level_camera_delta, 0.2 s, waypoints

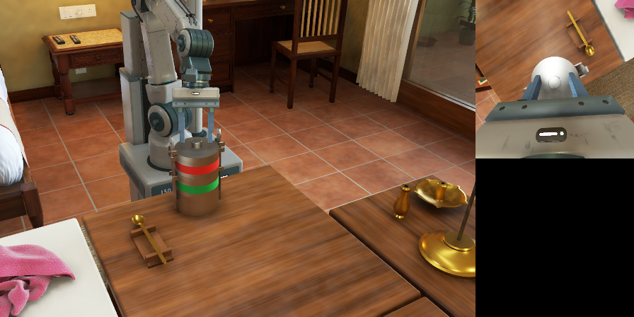R -89 530 1019, 2 91 -41, -100 -1 -6, 56. Base. Camera 1530, 1 50 87, 100 -2 0

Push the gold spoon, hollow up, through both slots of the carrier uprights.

R496460497500500499500 B500500501
